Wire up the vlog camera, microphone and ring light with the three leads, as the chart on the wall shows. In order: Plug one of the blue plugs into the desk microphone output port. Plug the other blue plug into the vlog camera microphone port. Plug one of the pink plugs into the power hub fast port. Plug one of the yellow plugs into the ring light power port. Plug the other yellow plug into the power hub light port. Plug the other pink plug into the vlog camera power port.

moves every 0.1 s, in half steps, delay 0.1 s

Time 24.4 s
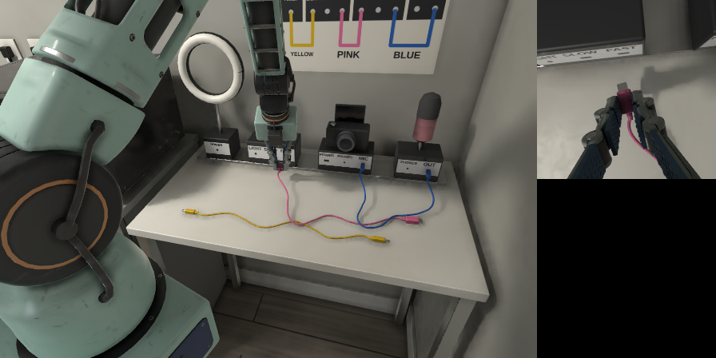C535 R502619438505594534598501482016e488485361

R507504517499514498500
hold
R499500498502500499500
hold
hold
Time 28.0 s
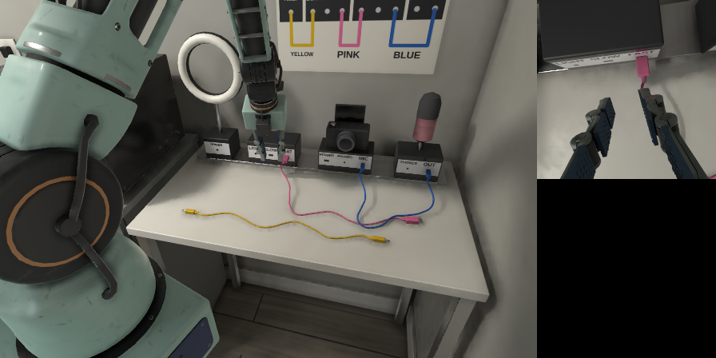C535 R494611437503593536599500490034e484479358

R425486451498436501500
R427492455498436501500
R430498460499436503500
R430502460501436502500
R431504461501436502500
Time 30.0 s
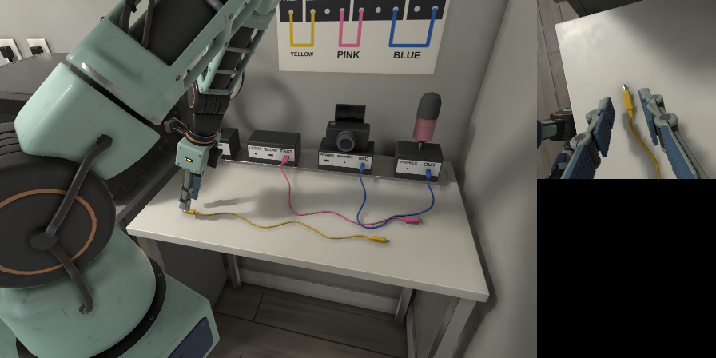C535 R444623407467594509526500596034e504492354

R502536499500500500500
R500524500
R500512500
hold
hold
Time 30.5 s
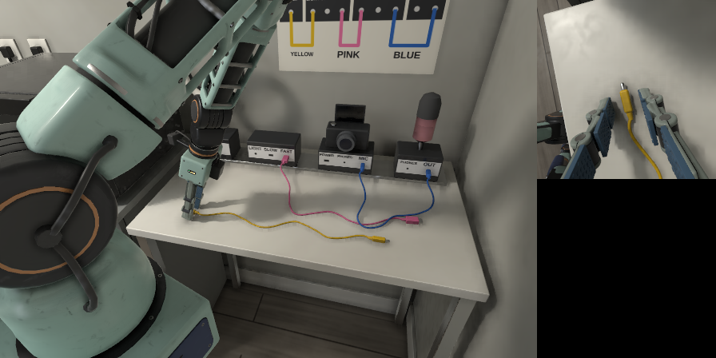C535 R444629407467594509526500596034e504497358

R500502500500500500490
R500500500500500500490
R500500500500500500490
R500500500500500500473
hold
hold
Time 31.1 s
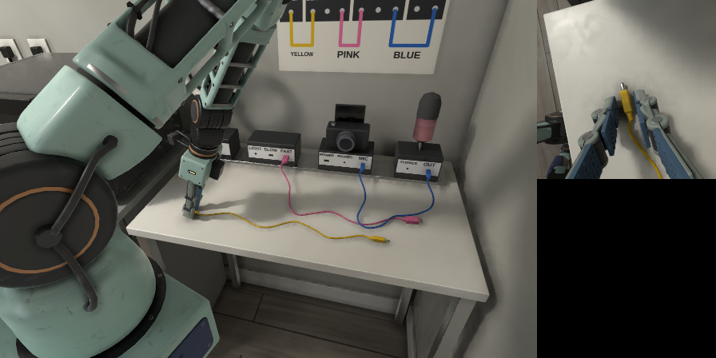C535 R444629407466594509526500596017e504497358

hold
hold
hold
R501478509500506500500
R503460522500514500500
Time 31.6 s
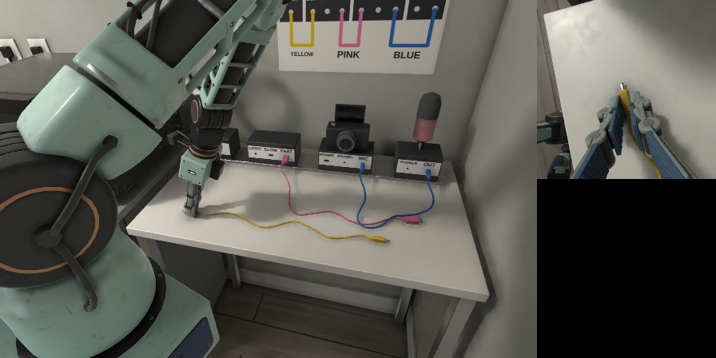C535 R444629407466594509526500596010e504497358

R504456543498532501500
R506464563498552501500
R507474569499562498500
R505484566499566498500
R504490564500568500500
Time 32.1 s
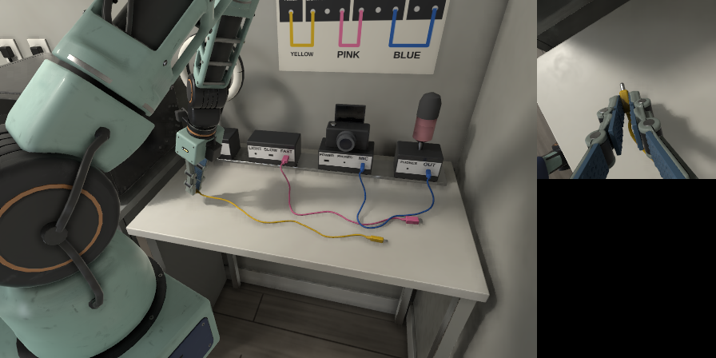C535 R446620420472594519558501581010e494487358

R506494563502570499500
R506496561501568497500
R505496562499568498500
R505498566499568498500
R508500567501566497500
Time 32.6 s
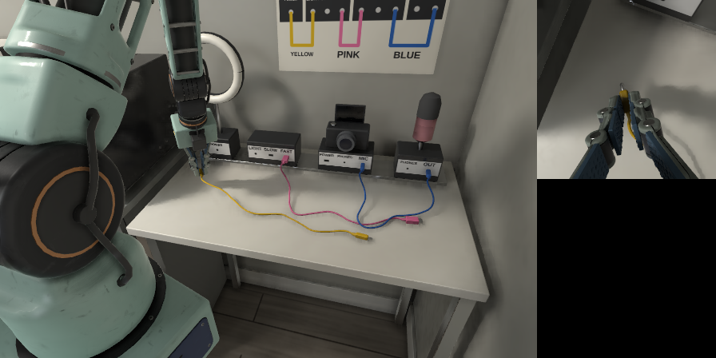C535 R447618437489594532596502529010e467480367

R507502569501562497500
R509506568501556497500
R511506560501542497500e448536527
R509506547501526497500e474532522
R508506526500512500500e487520513
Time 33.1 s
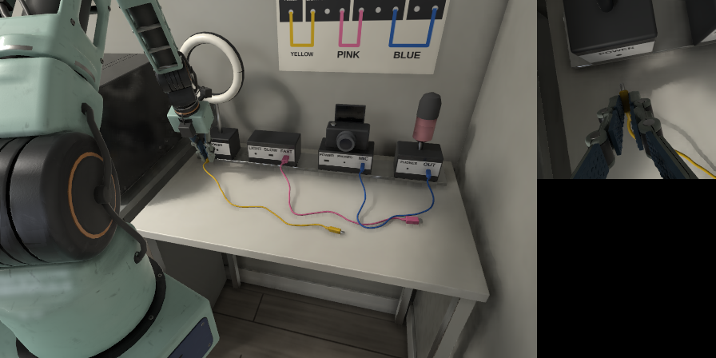C535 R449618455507594533597501476010e445487375

Re493508504
hold
hold
R504498507
R507498514500502500500
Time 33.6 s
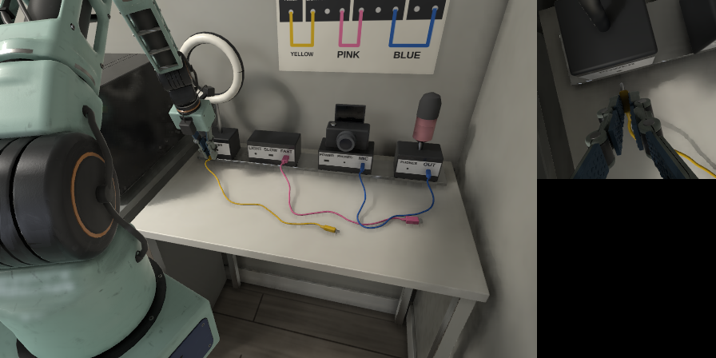C535 R450619459509594533596501471010e443489376

R505500516
R503500512
R502500511
R503500512502500499500
R504500514
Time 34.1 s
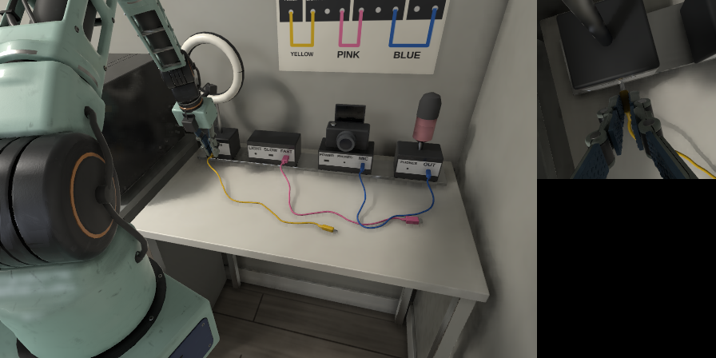C535 R451619462509594533595501470010e444491378

R505500518
R508500523
R508500526
R509500525
R505500516
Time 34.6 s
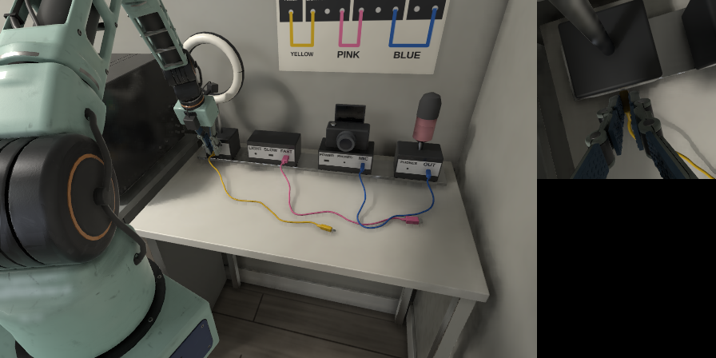C535 R452619465510594532595500470010e445493379

R502500506
R499500496
R498500494
hold
hold
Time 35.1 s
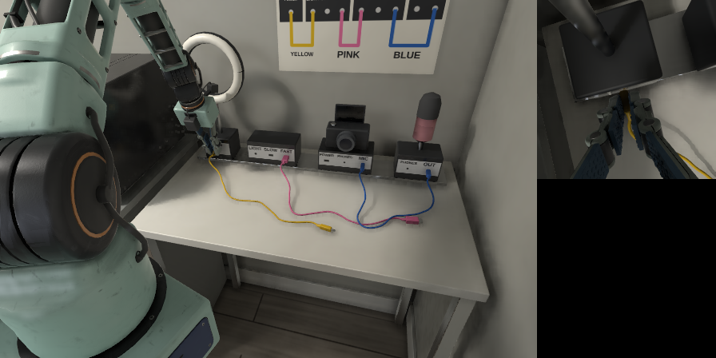C535 R452619464510594534595501470010e444492378

R499498496497500499524
hold
hold
R499500498
hold
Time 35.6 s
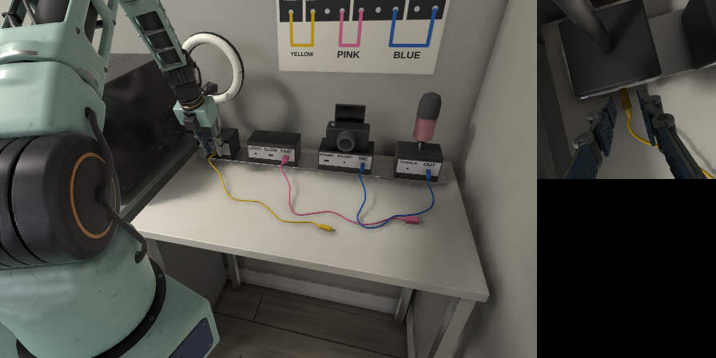C535 R452618464510594533595500470034e444492378

hold
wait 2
R504482488
R510464472500504500500
R528454448500514500500
R545454430500526500500
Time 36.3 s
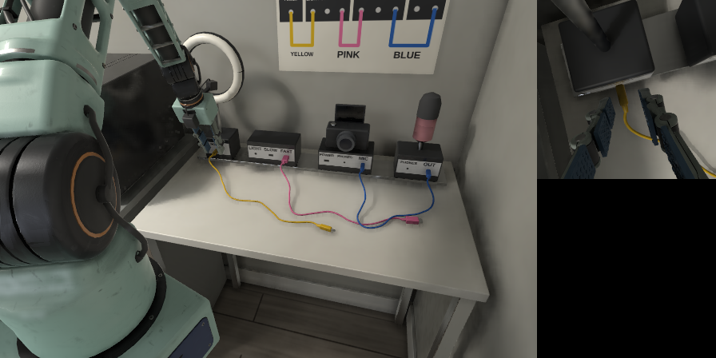C535 R453615461511594533595500469034e444488375

R560460420500538500500
R568470415498546501500
R576480415497552499500
R580484414497558499500
R579488417499562498500e484482479
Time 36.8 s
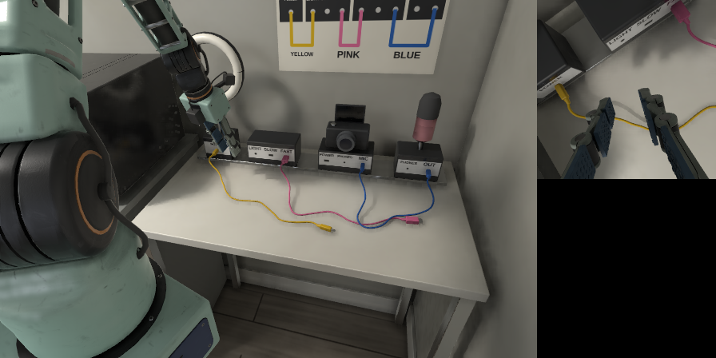C535 R469605439521594527578501437034e441474363

R581492416499564498500
R582498417497564499500
R585502418497566499500
R583506419497564499500
R583508419499560498500
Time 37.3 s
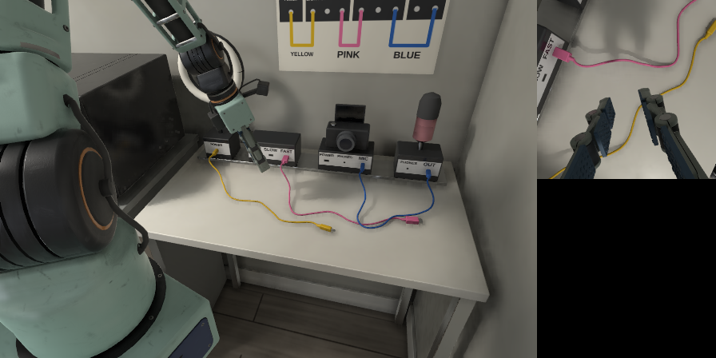C535 R491604416532594511529501404034e439471360

R586512420499556498500
R584516421499552498500
R577522428497542499500
R565528436499534498500
R549530451500524500500
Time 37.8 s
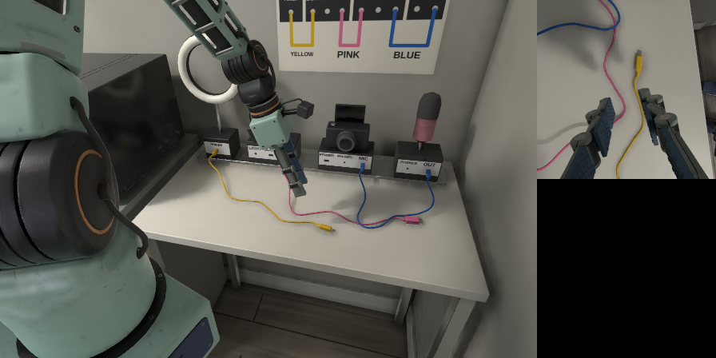C535 R514608393533594492476500403034e448476365

R531526467500514500500
R516514485499506498500
hold
R500500500500500500500
hold
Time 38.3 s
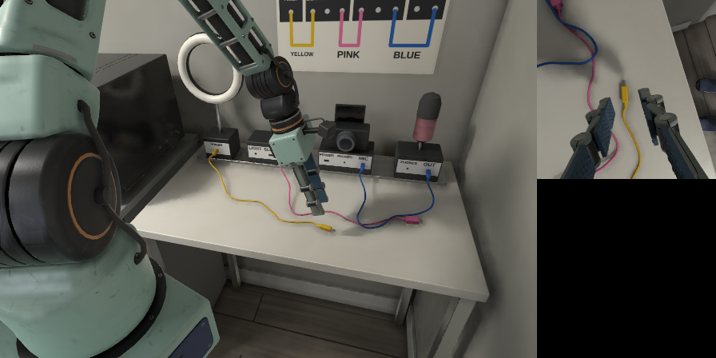C535 R520613387532594489467500406034e452478367

hold
R506512501500504500500
R511528502500510500500
R515546505500518500500
R512556504500524500500
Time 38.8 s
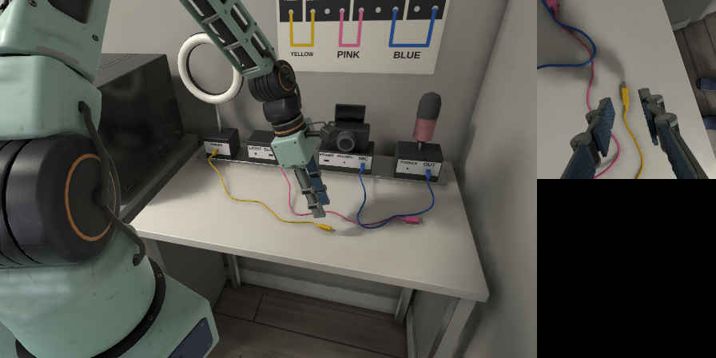C535 R522616387531594487464500407034e453481370

R508554502500520500500
R503544501502512499500
R500530500
R500520500
R500512500
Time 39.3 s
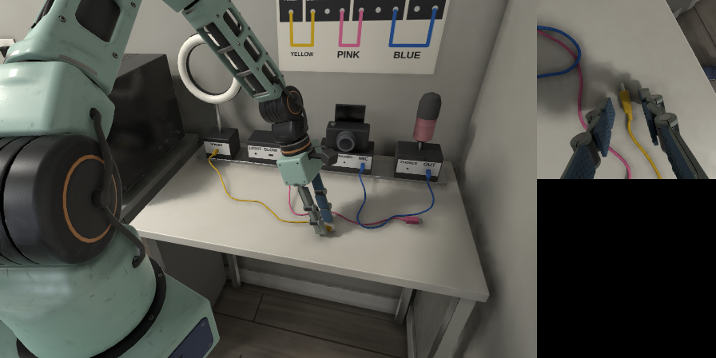C535 R524628388530594483451500413034e456492378

hold
hold
R500504500500500500490
R500502500500500500490
R500500500500500500490
R500500500500498500471
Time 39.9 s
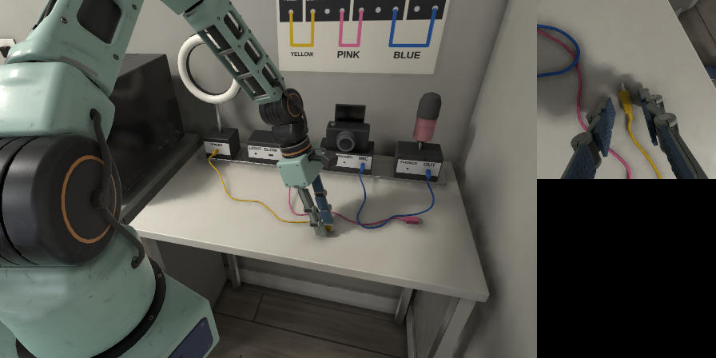C535 R524629388530594483450500413029e456492378

hold
R500500500500500500500
hold
hold
R496478505500496500500
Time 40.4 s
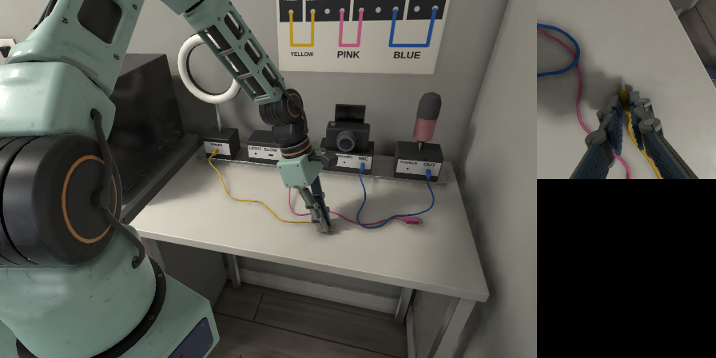C535 R524629388530594483451500413010e456492378

R490454514500488500500
R470436534500472500500
R451434553498456501500
R441446567500444500500
R437462572500434500500
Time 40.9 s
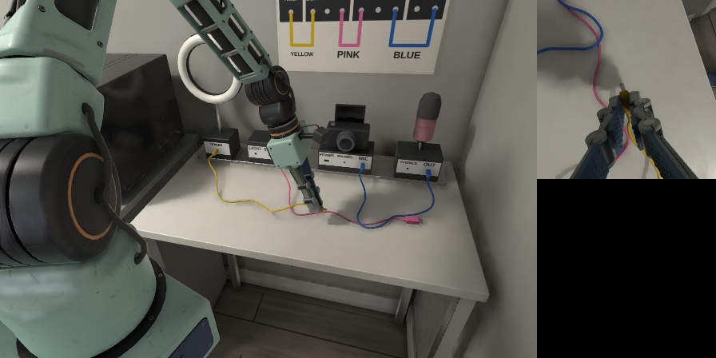C535 R517617395532594490470500405010e450482371

R438474574500430500500
R440482573500432500500
R443488571501432502500
R444492568501432502500
R446498571501432502500
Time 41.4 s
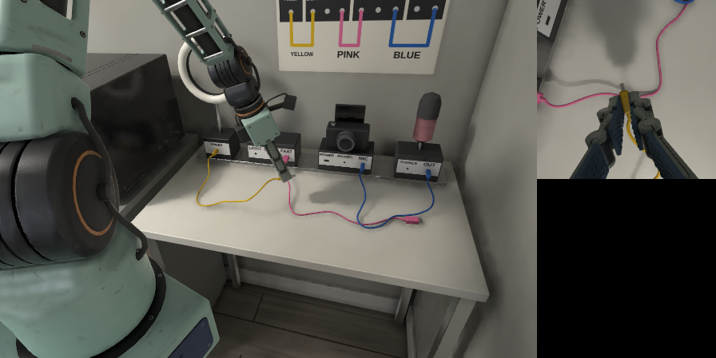C535 R501610414532594511532500405010e446475364

R446502574501430502500
R445508579501432502500
R445514584501434502500
R451526582501440502500
R461532578501448502500
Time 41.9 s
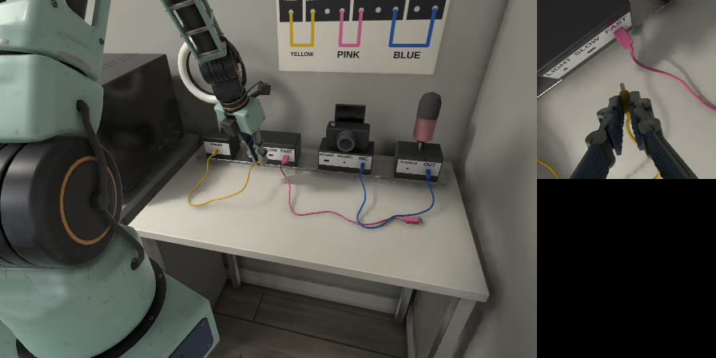C535 R486611435519594528583499444010e456476365

R475536560502466503500
R488534539502480503500
R498522518
R501508504500498500500
hold
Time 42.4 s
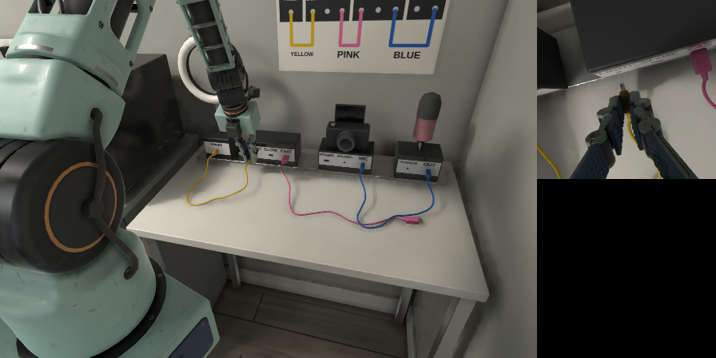C535 R480619450509594532596501470010e466486372

hold
R504500507500500500500
R507500514500498500500
R505500516
R505500511
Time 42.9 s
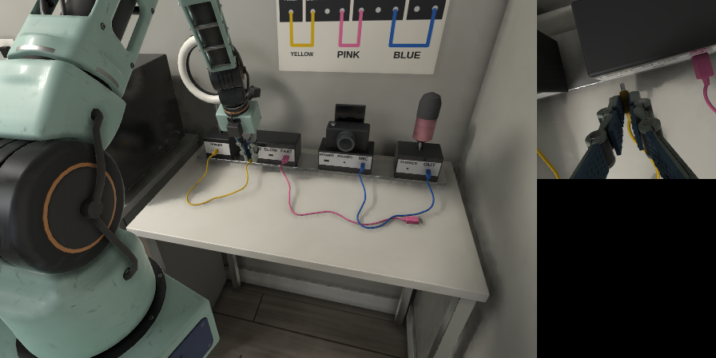C535 R481619452509594532596500472010e467487373

R504500509
R504500509
R504500514502500499500
R506500520
R508500523
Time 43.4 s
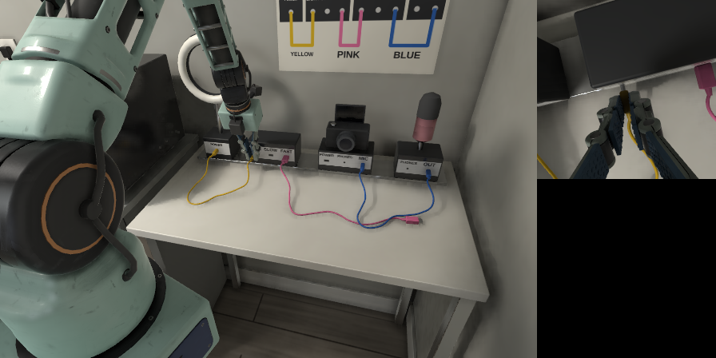C535 R482619454509594532596500472010e467488373

R508500526
R508500526
R505500516
R502500506
R499500496
